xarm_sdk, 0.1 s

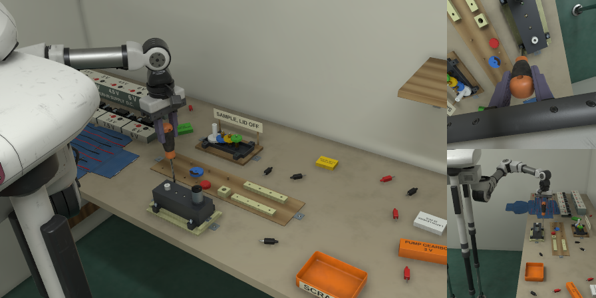R 670 38 205, -1 -1 -100, -96 30 0, 31. Camera -229 -677 892, 72 44 -55, 49 -87 -6
arm.set_servo_cartesian([670.2, 38.3, 205.2, 179.8, -0.5, -107.2])
arm.set_gripper_position(242)

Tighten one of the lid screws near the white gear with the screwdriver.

arm.set_servo_cartesian([670.8, 38.2, 200.8, 179.8, -0.5, -124.3])
arm.set_gripper_position(173)
